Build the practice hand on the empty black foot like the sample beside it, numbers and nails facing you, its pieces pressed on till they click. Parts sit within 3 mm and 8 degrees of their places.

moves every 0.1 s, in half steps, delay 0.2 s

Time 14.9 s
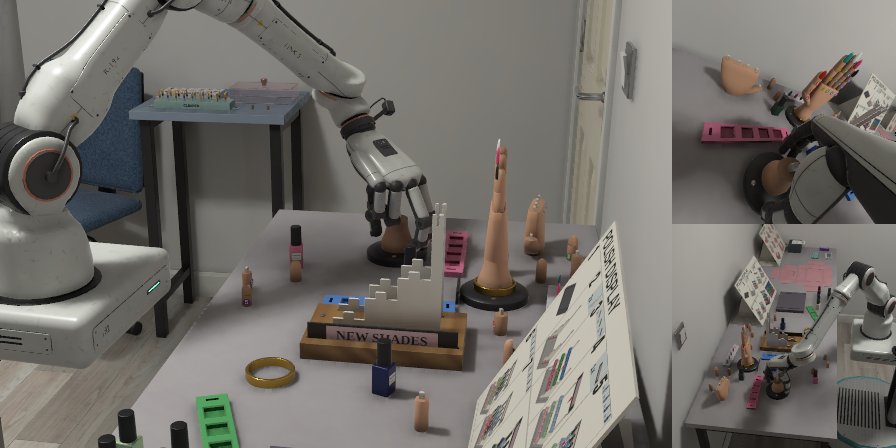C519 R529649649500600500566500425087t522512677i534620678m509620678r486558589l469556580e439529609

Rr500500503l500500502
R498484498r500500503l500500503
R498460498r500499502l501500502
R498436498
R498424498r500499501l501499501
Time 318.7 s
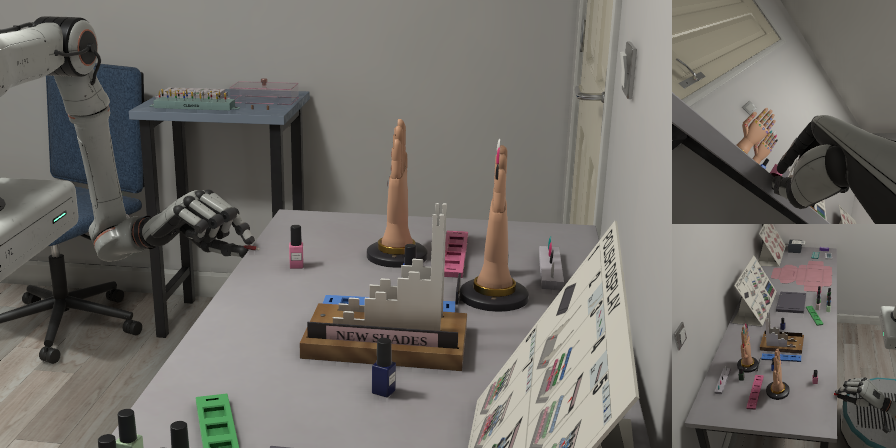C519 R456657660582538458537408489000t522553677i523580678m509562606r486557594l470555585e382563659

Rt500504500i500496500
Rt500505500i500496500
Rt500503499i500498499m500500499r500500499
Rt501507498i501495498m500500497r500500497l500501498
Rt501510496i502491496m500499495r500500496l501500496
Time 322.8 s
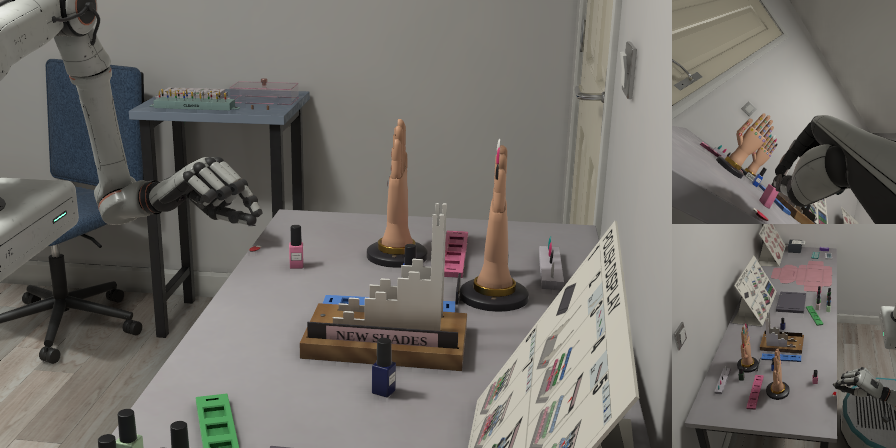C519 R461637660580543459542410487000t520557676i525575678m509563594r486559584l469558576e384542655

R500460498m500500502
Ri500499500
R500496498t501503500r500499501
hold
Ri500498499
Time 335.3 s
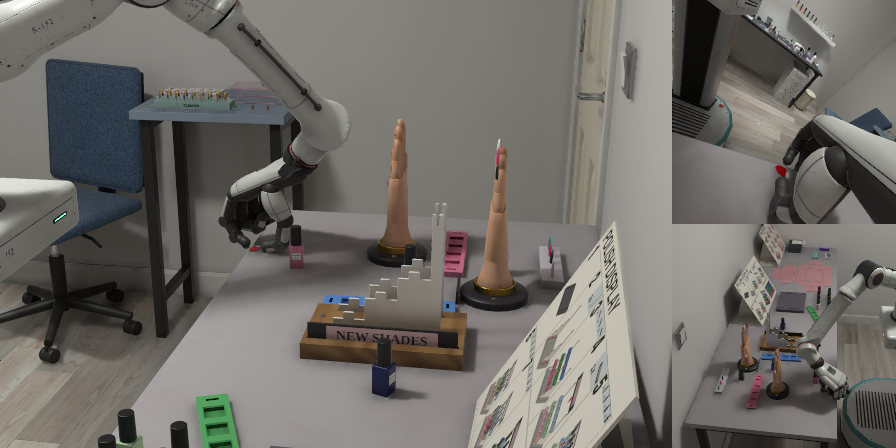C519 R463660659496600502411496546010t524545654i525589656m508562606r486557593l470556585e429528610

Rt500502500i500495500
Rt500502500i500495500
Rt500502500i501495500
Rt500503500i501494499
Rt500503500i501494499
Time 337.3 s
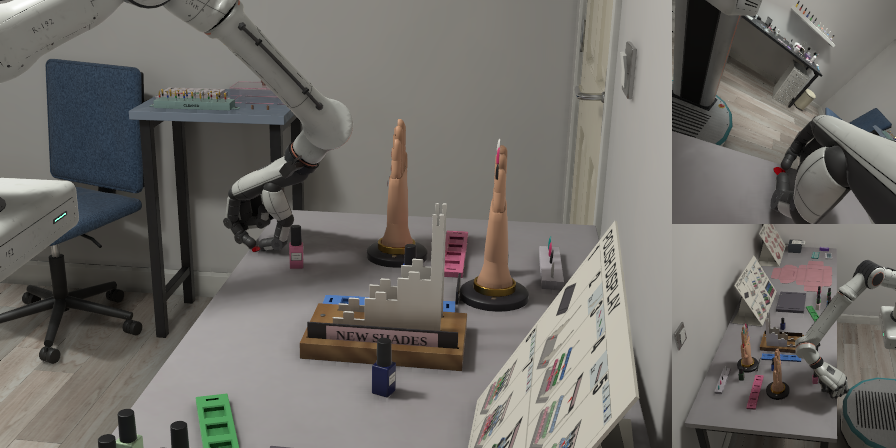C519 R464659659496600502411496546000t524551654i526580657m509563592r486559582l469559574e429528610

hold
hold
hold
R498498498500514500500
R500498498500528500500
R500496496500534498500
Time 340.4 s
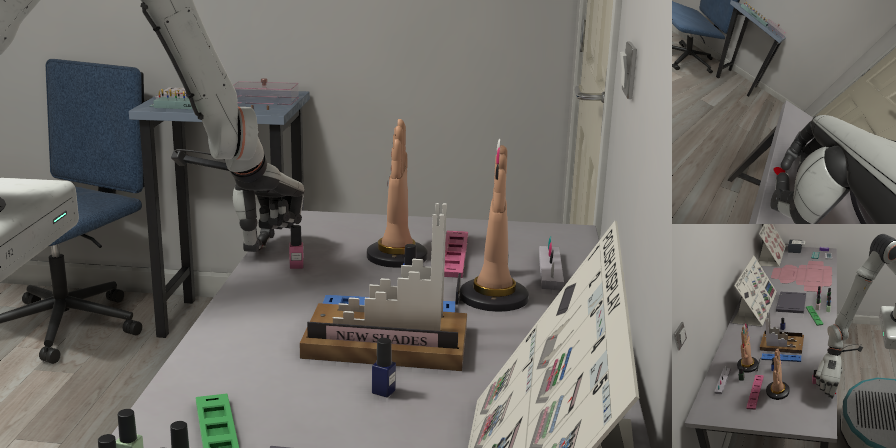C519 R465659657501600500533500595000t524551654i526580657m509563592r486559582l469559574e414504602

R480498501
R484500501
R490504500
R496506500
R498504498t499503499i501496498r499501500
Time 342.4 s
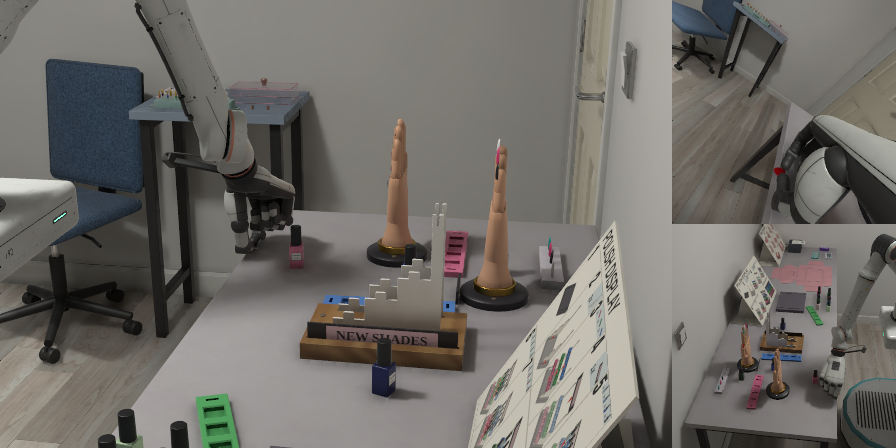C519 R461660658501600500532500595000t523550655i526580657m509563592r485560582l469559574e413503603

Rt500497500i500503500
R498498498t500497500i500503500
Rt500495500i499507500m500499504r500499503l500499502
Rt501494500i499508500m500499508r501497505l500500504
Rt501497500m500500509r501496506l500499505
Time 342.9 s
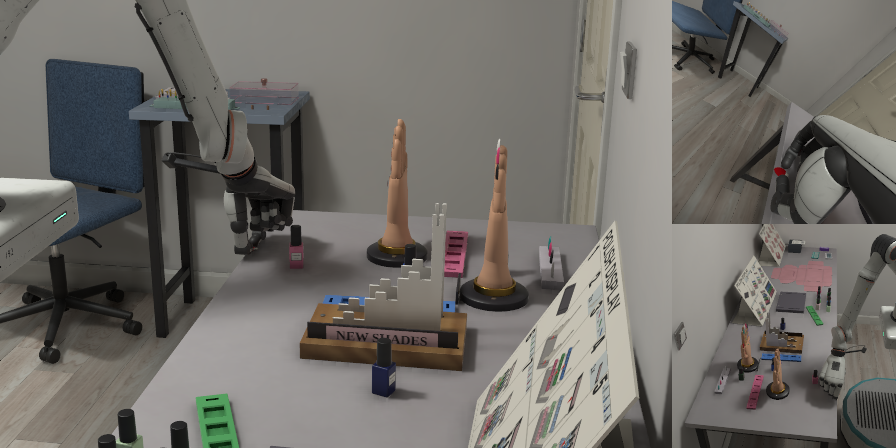C519 R461660658501600500532500595005t523547655i526584657m509563592r485560582l469558574e413503603

Rm499500508r500497505l501500505
Rm499500506r500500503l502497505
Rm500500503r500500503l501498505
Rm500500502r500500503l501498504
Rr500500503
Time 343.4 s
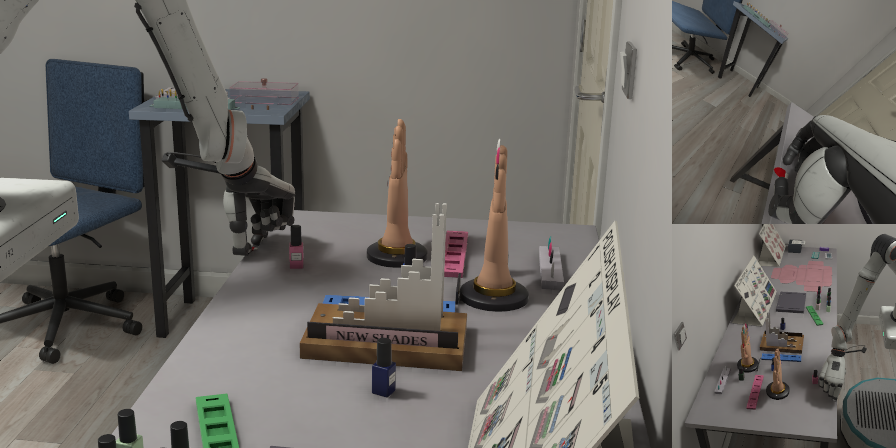C519 R461660658501600500532500595011t524543655i525590657m509562604r486556590l470556582e413503603

hold
Rr500501502
hold
R500496498
R502480498
R504466496
R506460496
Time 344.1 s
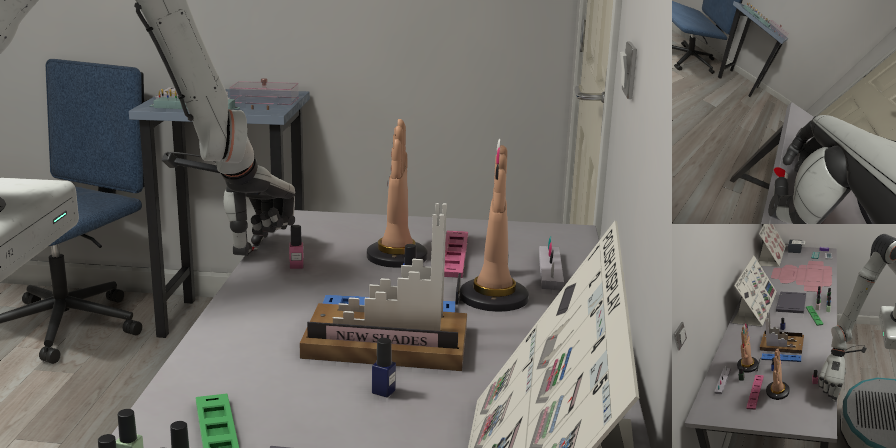C519 R461659658501600500532500595011t524543655i525590657m509562605r486557594l470555584e412502602

R508464496
R508476496
R504488496
hold
hold
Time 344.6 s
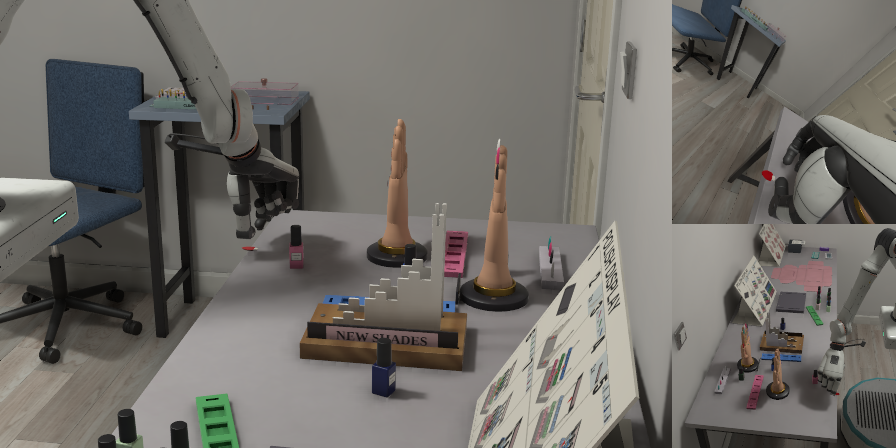C519 R463651657501600500532500595011t524543655i525590657m509562605r486557594l470555584e409498599

hold
Rt500499501i499502502
Rt500490511i497513513
Rt500470521i496535521
Rt498452520i496548516
Rt500456510i500540505
Rt498472499
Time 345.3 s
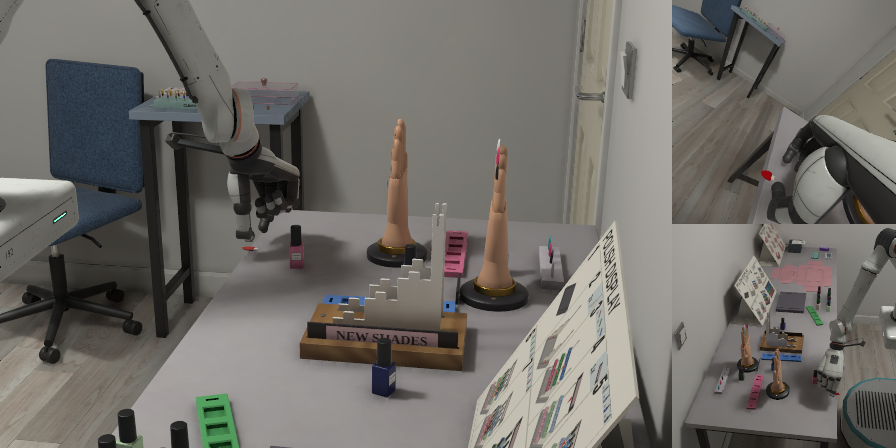C519 R463651657501600500532500595059t524514676i520627679m509562605r486557594l470555584e409498599

Rt499488497i502507498
hold
hold
R479496513502498506500t499507501i499497501
R457494526503496516500t499513501i499492500
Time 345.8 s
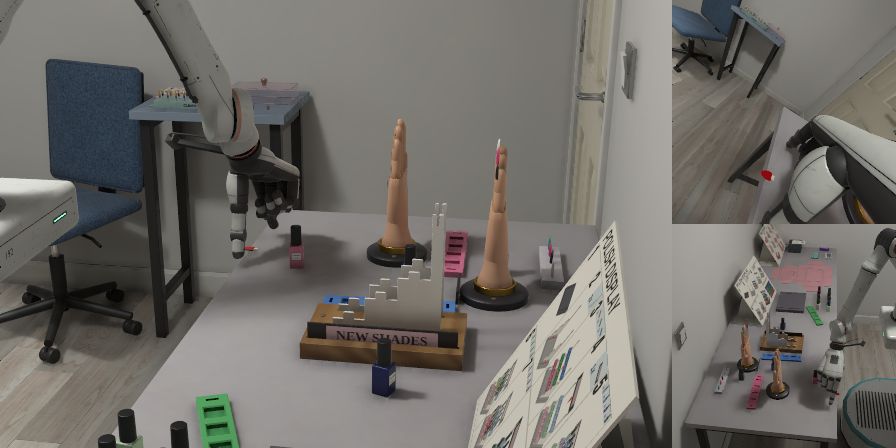C519 R463651657501600500532500595097t522485675i522644678m509562605r486557594l470555584e409498599

R434494537503494526500t500515501i500490500
R418496540504494532500t500512500i500490499
R408500534500494536500t500512500i500490500
R405500527496494538500t500512500i500488500
R405502519492496540500t500512500i500488500
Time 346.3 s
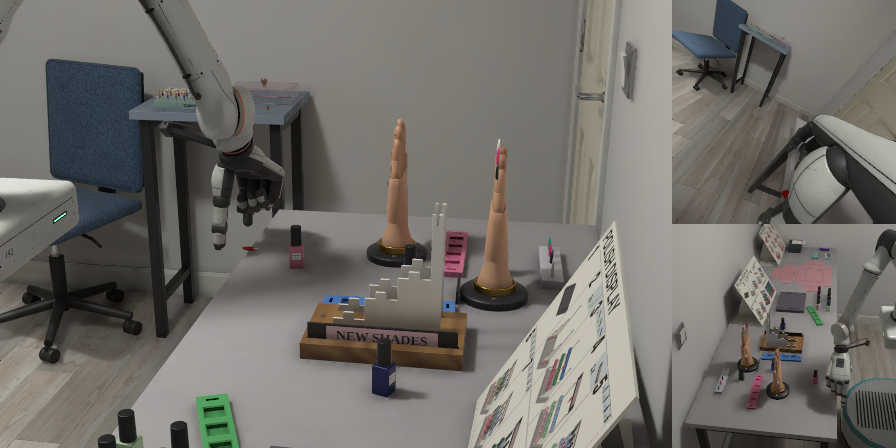C519 R444651666478598501527505596070t521504677i521630678m509562605r486557594l470555584e407499604

R402502511488496541500t500511500i500489500
R402502499482496541500t500510500i500488500
R399504489476496541500t500509500i500488500
R405504479468496542500t500509500i500488500
R406506468462498540500t500509500i500488500
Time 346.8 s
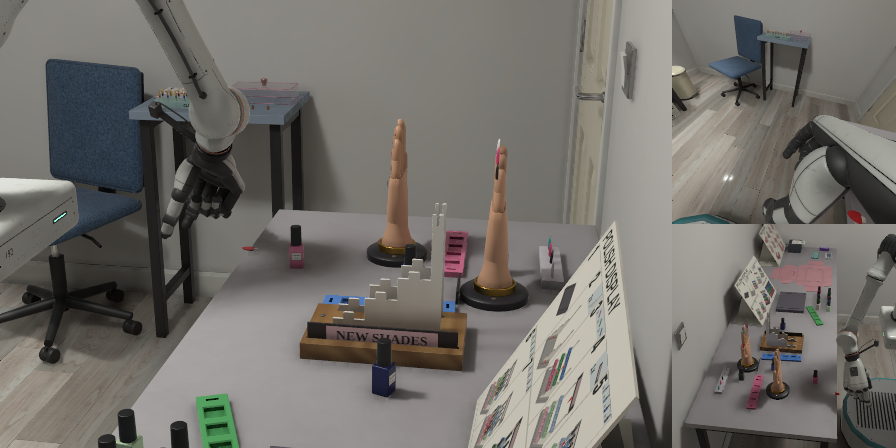C519 R419650668448585489519525595045t521520677i521612678m509562605r486557594l470555584e407502610

R412506458456498534500t500509500i500488500
R418506452449498530500t500510500i500487500
R431506445443498525500t500511500i500487500
R443506441441498519500t500511500i500494500
R455506438438498511500t500511500i500494500
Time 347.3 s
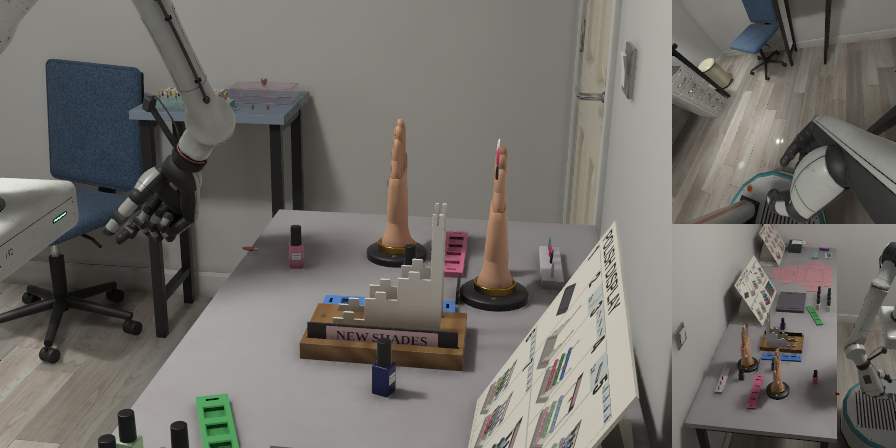C519 R393650655425550457503568573019t521536677i522591679m509562605r486557594l470555584e407508620

R465506440438498503500t501510497i502487496m500500499r500501499l500500499
R475504441438496495500t500501500i500497500m500500501r499500500l500501500
R485504443439496491500t500501500i500498500
R495504444441496485500t501514496i502488496m500500498r500500498l500500498
R503502446443494479500t499500500i500503500m500501500r501500500l501500500
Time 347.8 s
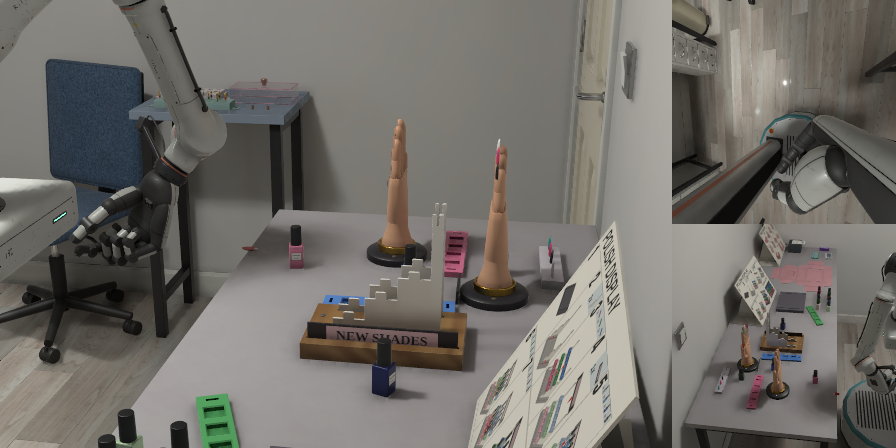C519 R385650639424521438502595530004t522547676i523582677m509562605r486557593l470556584e405515629

R510500451445492473500t499498501i499506501m500500501r500500501
R516500455448492468500m500500501
R522500461452492464500l500500501
R526498463454490460500
R533498468458488456500
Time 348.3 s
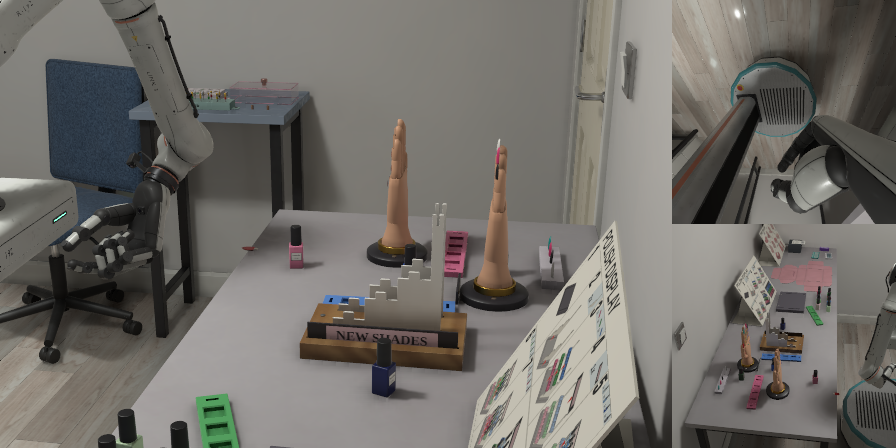C519 R389649624429505430529593476005t521547677i522584678m509562606r486557594l470556584e402521636

R535498474464488456500
R523498485477490471500
hold
hold
hold
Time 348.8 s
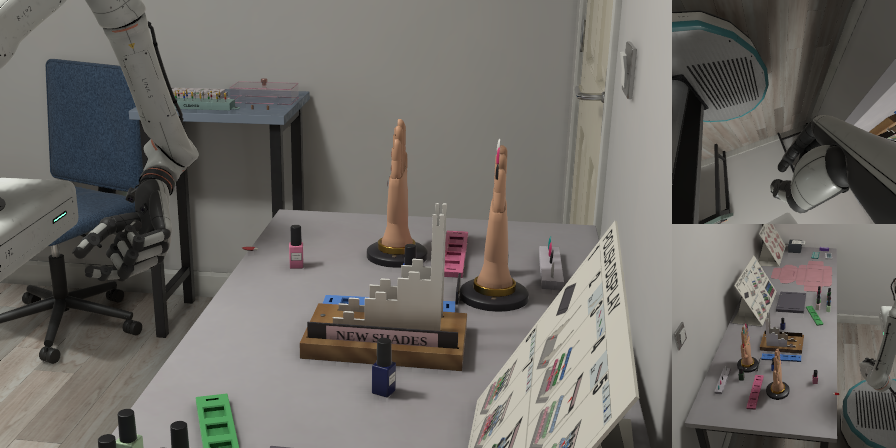C519 R396649619435506424556571458005t521547677i522585678m509562605r486557594l470556585e398524640

R518496493489494479500
R539494488478490455500
R548494490475488445500
R550494494477484445500
R550492498481482445500
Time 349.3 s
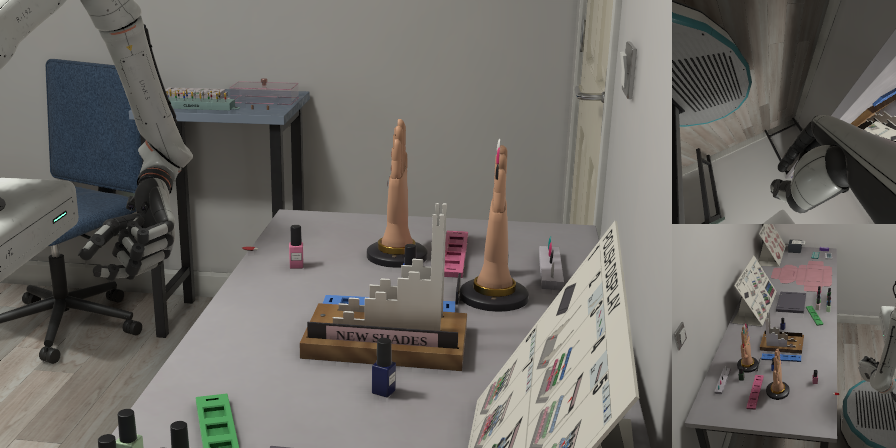C519 R403648617442513419575548454005t521547677i522585678m509562605r486557594l470556585e396526643

R550492504485482445500
R553494511489480442500
R553494517493478442500
R553492523497476442500
R551494530501476442500
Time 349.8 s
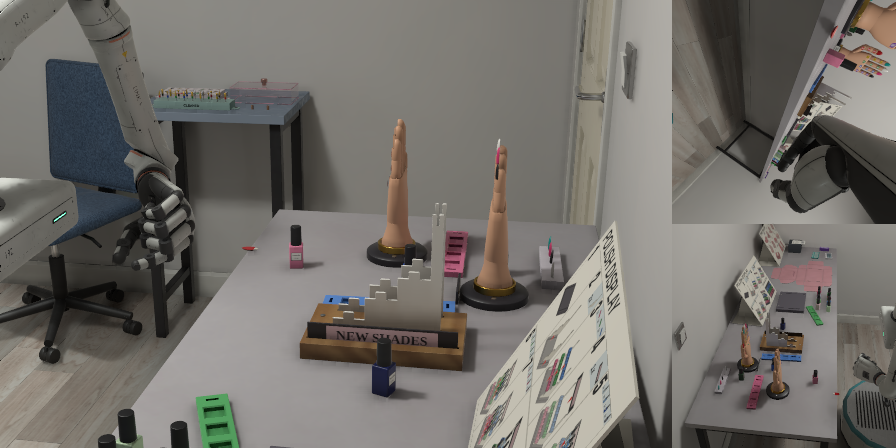C519 R417648619464526410593502463005t521547677i522585678m509562605r486557594l470556585e391531648

R550494534505474444500
R548494540507472444500
R544496544511472445500
R540496548515472447500
R537496552517470447500
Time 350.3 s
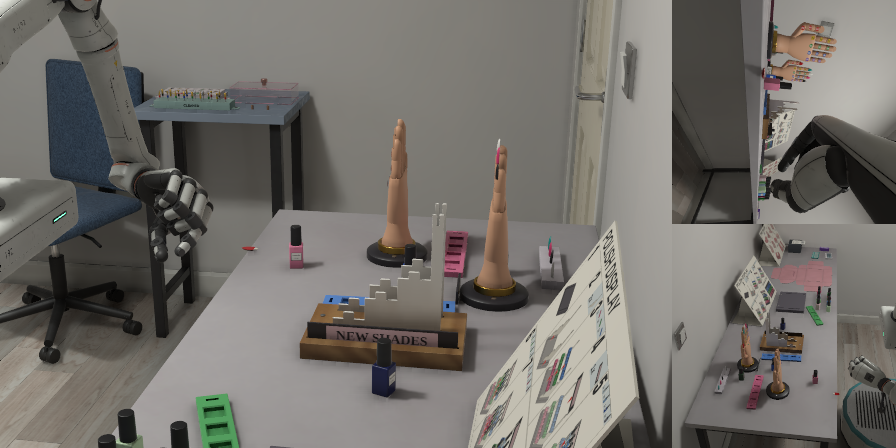C519 R433647628503540409587455483005t521547677i522585678m509562605r486557594l470556585e385537653

R533496558520468449500
R529496561522468451500
R523498563526468455500
R517498565528466457500
R511498562526468461500
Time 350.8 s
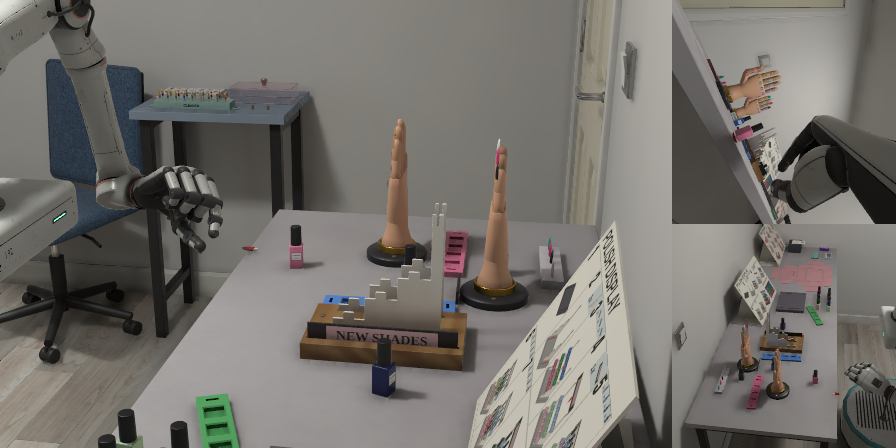C519 R444646645547545424561421491005t521547677i522585678m509562605r486557594l470556585e380545657

R506498550523474469500
R504498536517480477500
R503496520511488487500
R502496508506494494500
hold
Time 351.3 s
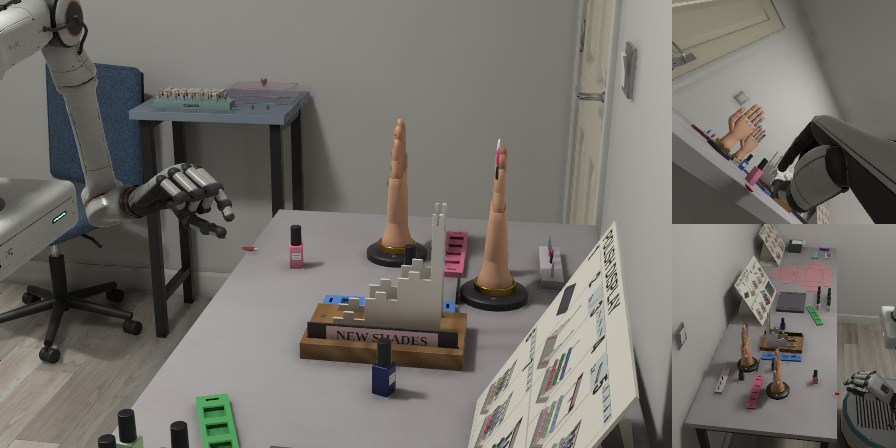C519 R448645661575541448539409486005t521547677i522585678m509562605r486557594l470556585e376551659

R500500498
hold
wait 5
R502500498
hold
hold
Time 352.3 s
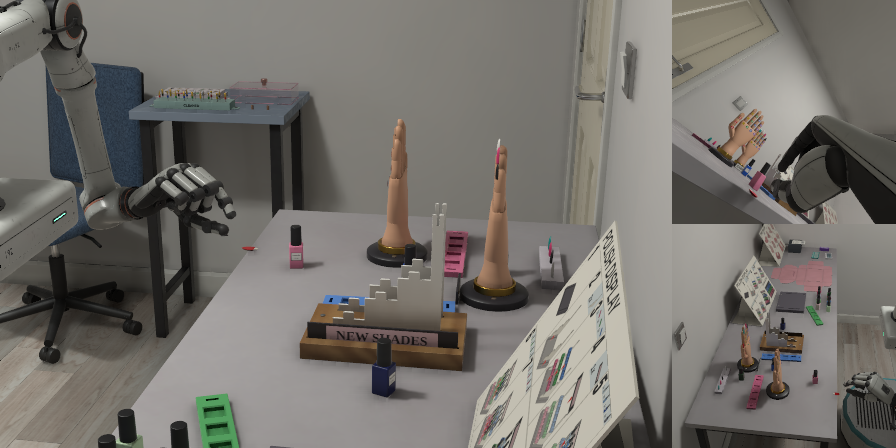C519 R448645661576540449538409485005t521547677i522585678m509562605r486557594l470556585e376552659

hold
R502518498
R502536496
R504542496
R506536498
R510528498
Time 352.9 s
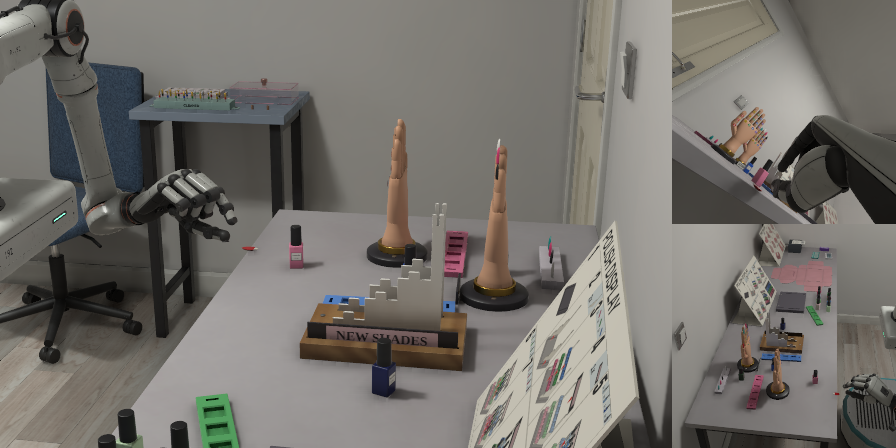C519 R449652661576540449538409485005t521547677i522585678m509562605r486557594l470556585e377558660

R510520496
R510514496
R512510497
R508506498
hold
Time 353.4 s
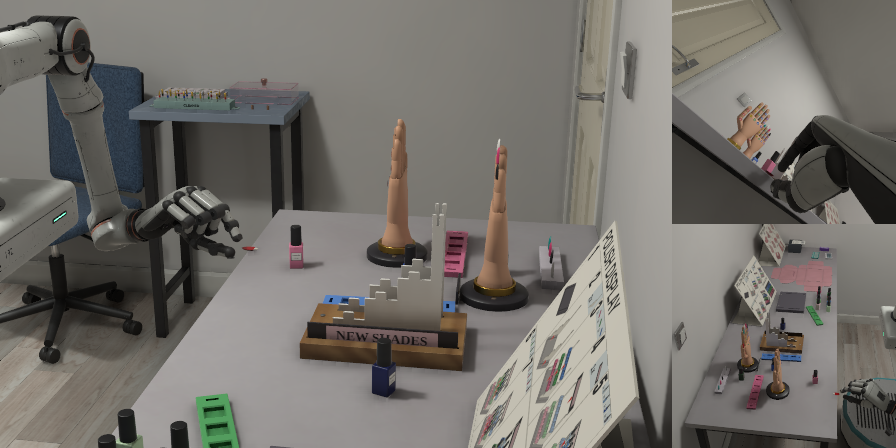C519 R451657661576540449538409485005t521547677i522585678m509562605r486557594l470556585e379564660

hold
hold
R506502496
R512504493
R516504493
R516500495
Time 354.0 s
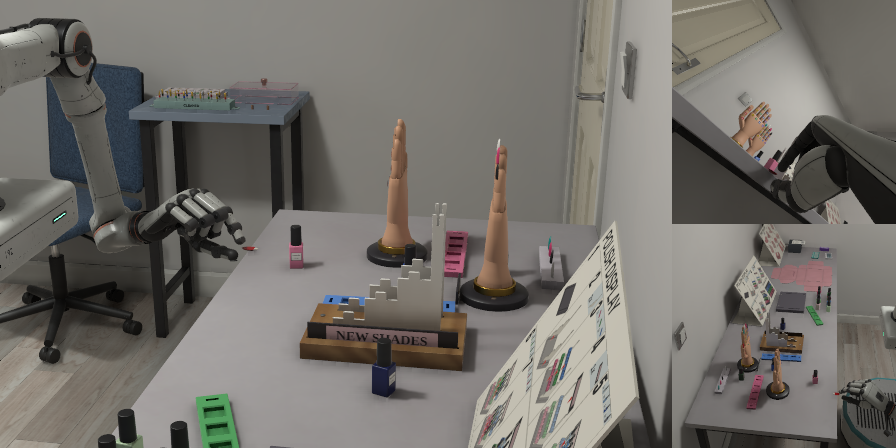C519 R453658660576540449538409485005t521547677i522585678m509562605r486557594l470556585e380564659

R516498495
R512496497
R508498498
hold
hold
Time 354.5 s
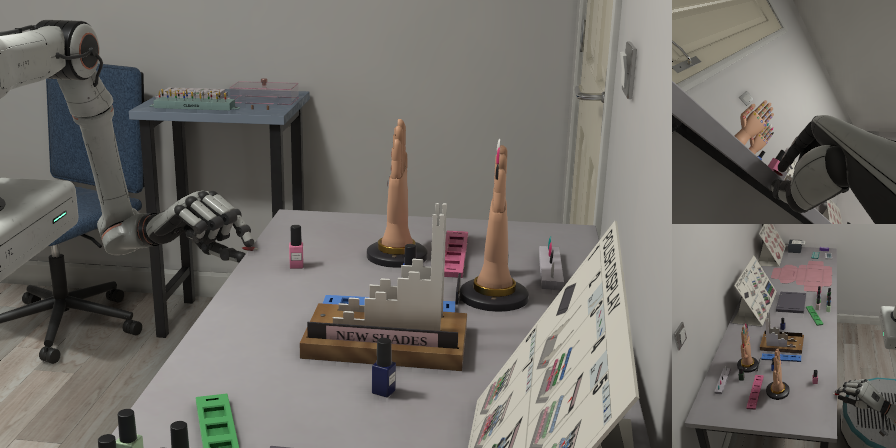C519 R457658659576540449538409485005t521547677i522585678m509562605r486557594l470556585e383565659

hold
R500498498
R502498498
hold
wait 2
R500498498
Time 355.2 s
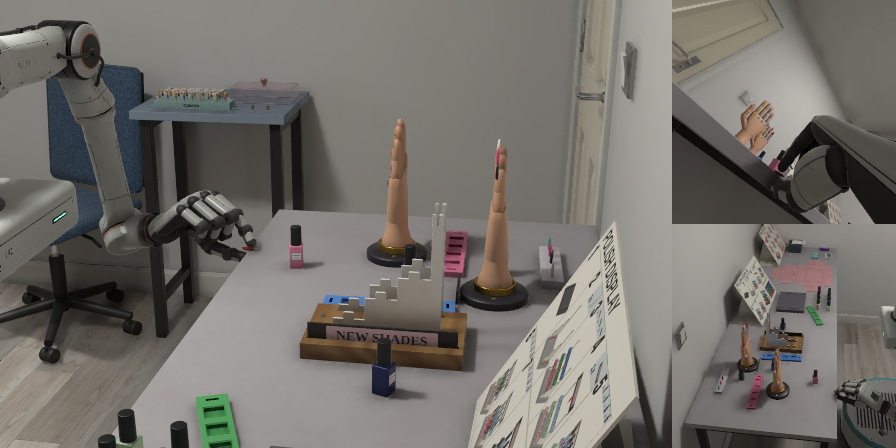C519 R457658659576540450538409485005t521547677i522585678m509562605r486557594l470556585e383565659

R502498498
hold
hold
R498498498t501500500
R494498498
hold
R498498498
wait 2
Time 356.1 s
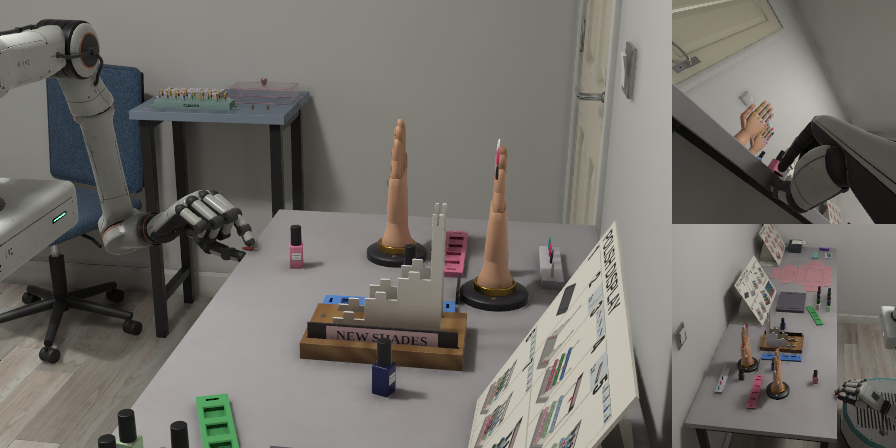C519 R457658659576540450538409485005t521547677i522585678m509562605r486557594l470556585e383564659

R498496498
R496496498
R496498498
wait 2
R500498498
Rt500503500i500499500
Rr500500499
Rt500506499i500496499m500500497r500501497l500500498
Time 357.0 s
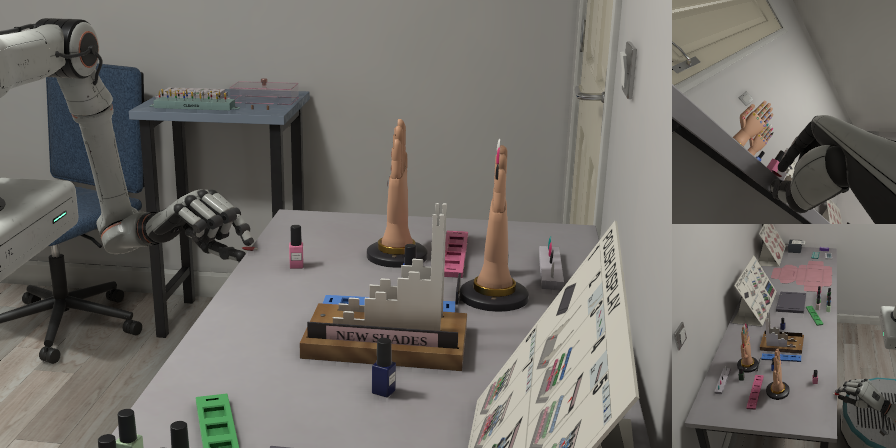C519 R456658659576540449538409485004t522548677i522585678m509562605r486557594l470556585e382564659

Rt500502500i500498500m500499500r500500499l501500500
Rt500503499l501500500
Rt500499501i500501501m500500502r500500502
Rt500501500i500499500r500500501
Rt500505499i501495499m500500498r500500498l500500498
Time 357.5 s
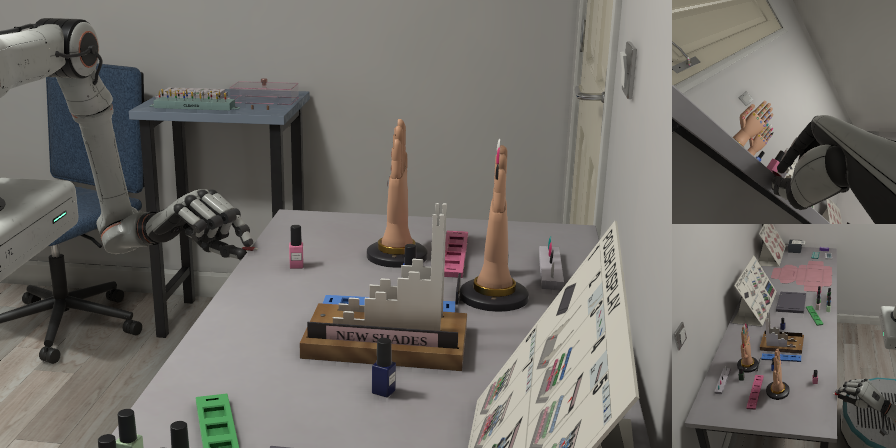C519 R456658659576540449538409485000t522552676i523582678m509561605r486557593l470556584e382564659

Rt500499500i500499500m499500500r500500501l500500501
Rt500498500m500500501r500500501l500500501
Rm500500501r500500501
hold
Rt500504500i500496500
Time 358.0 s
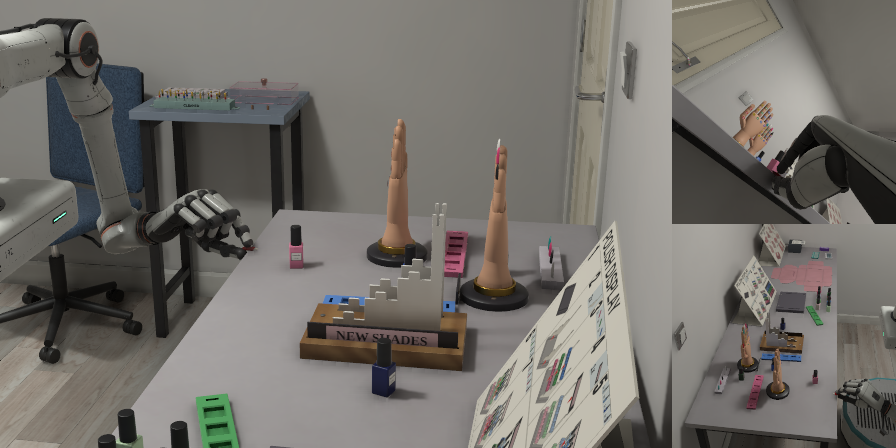C519 R456658659576540449538409485000t522551676i523581678m509562606r486557594l470556585e382564659

hold
R500500498i501495500
Rt500504500i500498500
Rt500502499i501497499l500500499
Rt500505498i501493497m500500497r500501497l501500497
Rt501508497i502489496m500499495r500500496l501501496
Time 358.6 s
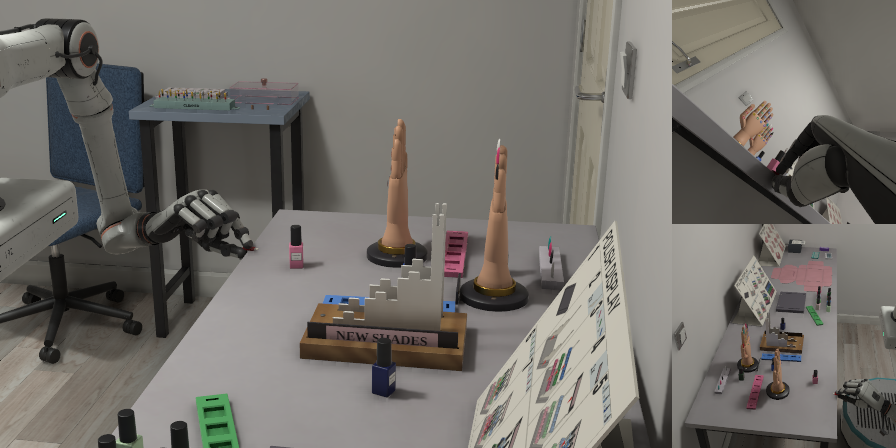C519 R456658659576540449538409485000t522555677i523578679m509562605r486557594l470556585e382564659

Rr500500496l501501496
Ri501491497m500500495r500500496l501501496
Rm500500495r500500496l501501497
Rr500501496l501501497
Rm500500496r500501496l500501497
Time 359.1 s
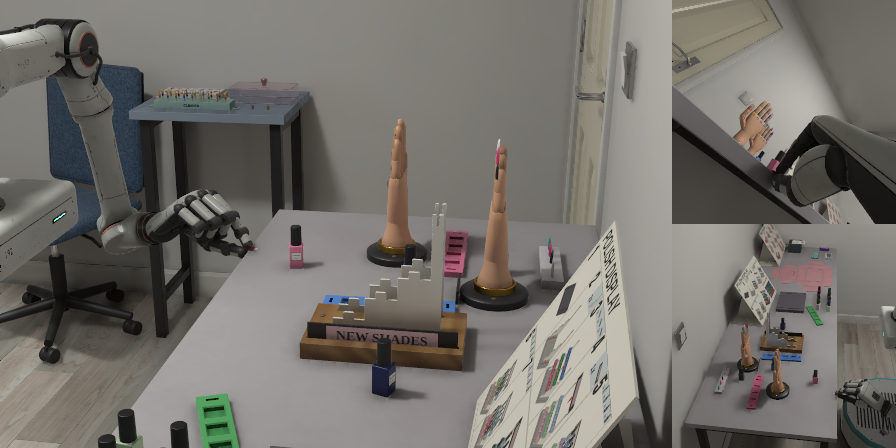C519 R456658659576540449538409485000t522556676i523577678m509561599r486557588l470557579e382564659

Rm500500496r500501496l500500497
Rm500500496r499501496l500501497
Rm500500496r499501496l500501497
hold
Rm500501497r500502498l500501498
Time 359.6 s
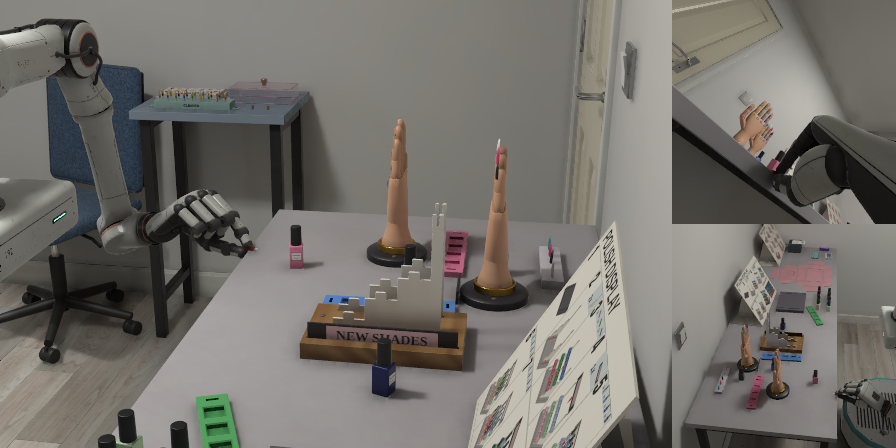C519 R456658659576540449538409485000t522556676i523577678m509561593r486558582l470558574e382564659

hold
Rm500502498r500502499
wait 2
R500498498
R500496498
R500494498
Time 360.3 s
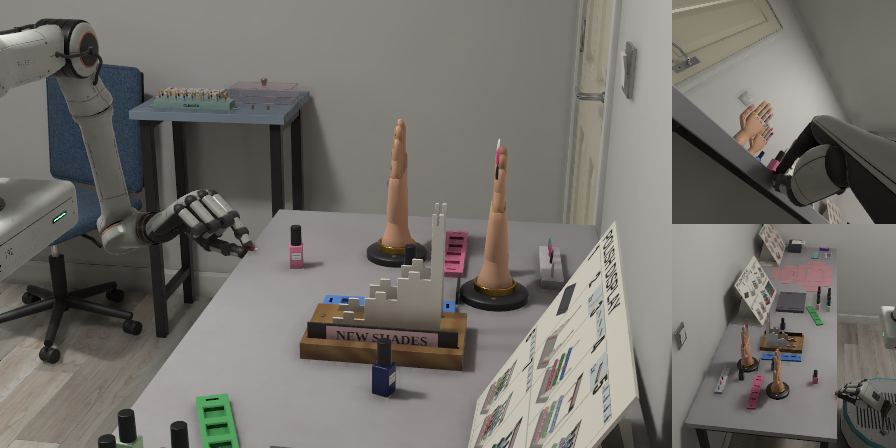C519 R456658659576540449538409485000t522556676i523577678m509564589r486561579l469560572e382564659

R498492498
R500490498
R500490498
R502490498
R502490498
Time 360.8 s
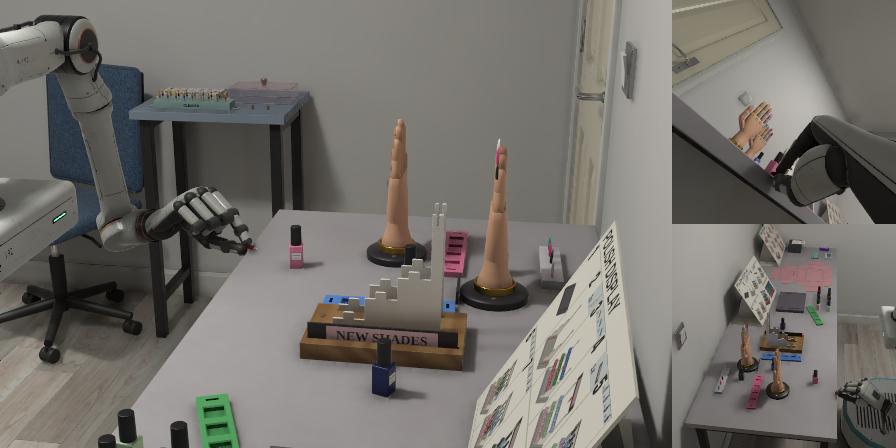C519 R456656659576540450538409485000t522556676i523577678m509564589r486561579l469560572e382562659

R502492498
hold
hold
hold
R504494498
R508488498
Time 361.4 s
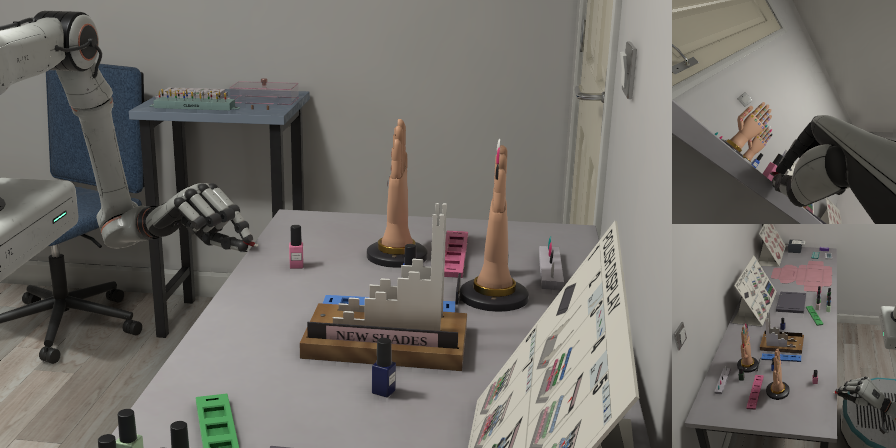C519 R456655659576540449538409485000t522556676i523577678m509564589r486561579l469560572e383561659

R514484495
R520482495i501495498
R526484493t504513496
R532486490t504516496i501497499
R529490489i500498500
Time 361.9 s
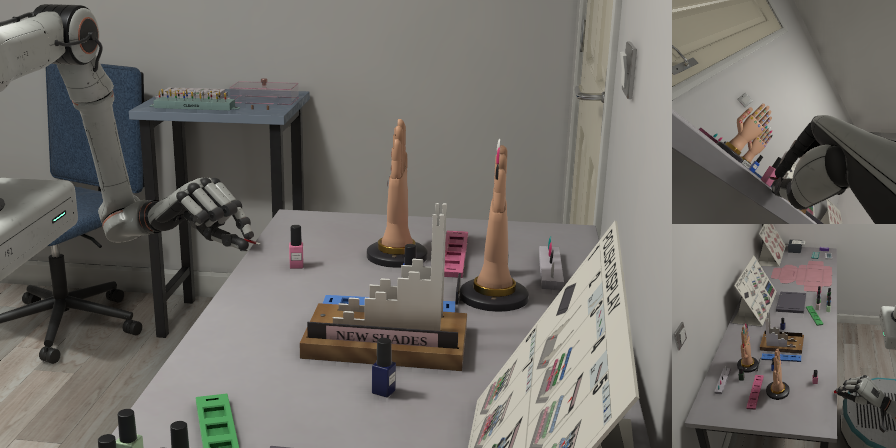C519 R458651660576541450539409485000t517546678i524570675m509564589r486561579l469560572e384557658

R529494487
Ri500499500
Rt508525495i500499500
hold
Ri500499500
